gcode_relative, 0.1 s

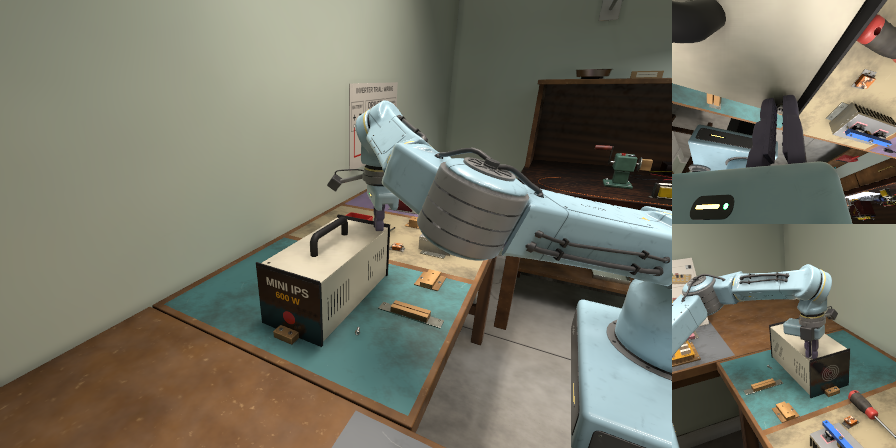R 569 32 931, 0 0 -100, 58 -81 0, 7. Camera 276 684 1209, 48 -79 -37, -86 -52 -1

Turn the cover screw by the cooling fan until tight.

G91 G1 X0.8 Y-1.0 Z0.0 A0.0 B0.0 C0.0 S22.5
